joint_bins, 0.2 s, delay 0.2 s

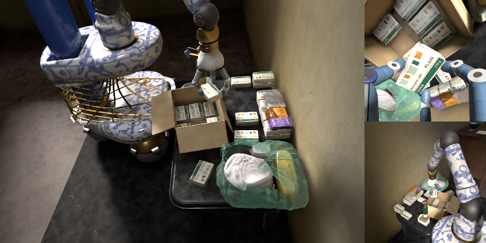R joints 31 36 -5 109 0 32 -60, 428 -274 170, 2 -8 -100, 90 43 -2, 64, tips 0 -45 147, 32 19 146, -32 19 146. Torso joints 185. Base. Camera 414 -1022 777, -11 70 -71, 99 2 -13

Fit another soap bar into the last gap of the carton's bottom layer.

135 130 125 131 133 123 133 88 128 128 128 128 128 128 128 128 128 128 128 128 128
